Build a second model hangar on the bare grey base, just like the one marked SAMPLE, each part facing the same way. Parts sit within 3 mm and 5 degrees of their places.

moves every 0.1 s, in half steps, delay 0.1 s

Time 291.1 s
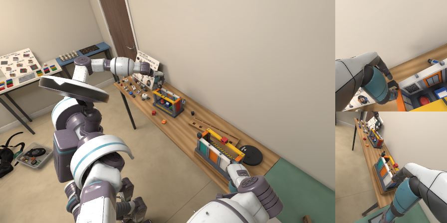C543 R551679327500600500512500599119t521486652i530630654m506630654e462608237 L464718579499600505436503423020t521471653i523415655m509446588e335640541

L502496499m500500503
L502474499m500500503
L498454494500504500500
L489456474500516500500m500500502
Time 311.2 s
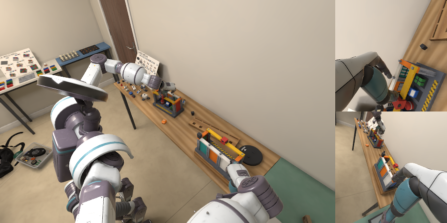C543 R551679327500600500512500599119t521486652i530630654m506630654e462608236 L485712536484587546406500467026t522474653i522410654m508446592e363639544

L535500489486536504500e499490498
L535498489488536503500
L535500489488536503500
L532502488487536506500
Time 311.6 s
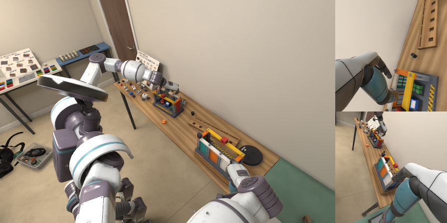C543 R551679327500600500512500599119t521486652i530630654m506630654e462608236 L492712534491590542401495489026t522474653i522410654m508446592e363638543

L533502490487536506500
L535500491488536503500
L535500491488536503500
L535500489486536504500e523498499
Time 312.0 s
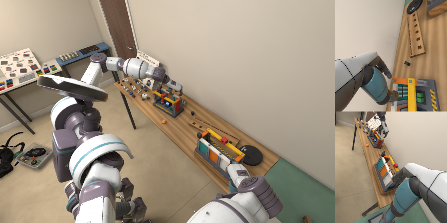C543 R551679327500600500512500599119t521486652i530630654m506630654e462608236 L499713531498593536402491516026t522474653i522410654m508446592e366638543

L535500489486536504500
L534500492489536505500
L534502492489536505500
L535502491487534506500
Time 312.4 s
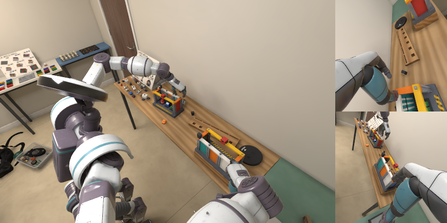C543 R551679327500600500512500599119t521486652i530630654m506630654e462608236 L508713528504596527412490546026t522474653i522410654m508446592e375640543

L535504491487534506500
L535506491489536505500
L535508489489536505500e557528490
L536510488489536505500e566524486
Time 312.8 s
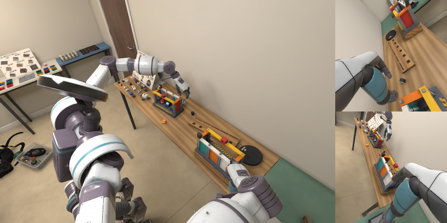C543 R551679327500600500512500599119t521486652i530630654m506630654e462608236 L515713525506598517428492568026t522474653i522410654m508446592e386646541

L537512490489536505500
L535518491490536507500
L535524491492534506500
L537536490491534504500
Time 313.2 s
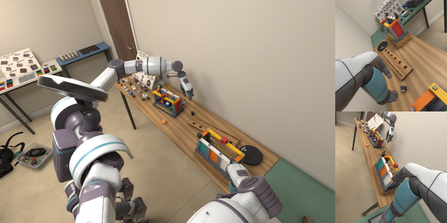C543 R551679327500600500512500599119t521486652i530630654m506630654e462608236 L523716523505600507449496586026t522474653i522410654m508446592e401653537

L537548490489534505500
L531566491492530506500e581540460
L524582494495522504500e569540463
L514588498499512503500e543544473
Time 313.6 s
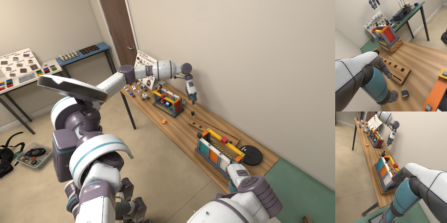C543 R551679327500600500512500599119t521486652i530630654m506630654e462608236 L529726520503600499469502595026t522474653i522410654m508446592e414661531

L504588498e525546483
L498578501e515538489
L500560500502500499500
L500536500
